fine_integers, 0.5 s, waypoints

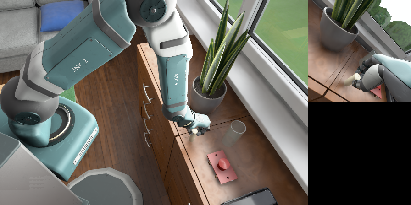R 348 -378 85, -1 0 -100, 56 -83 0, 13, tips 15 31 124, 22 62 125, 4 57 124. Base. Camera -88 -353 810, 56 20 -80, 37 -93 3
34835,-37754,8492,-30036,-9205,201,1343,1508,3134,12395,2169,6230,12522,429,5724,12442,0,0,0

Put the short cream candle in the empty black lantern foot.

47295,-25911,16705,-28346,-14965,-268,42,1804,4336,12094,2086,5347,12246,435,5576,12394,3,-13,-3
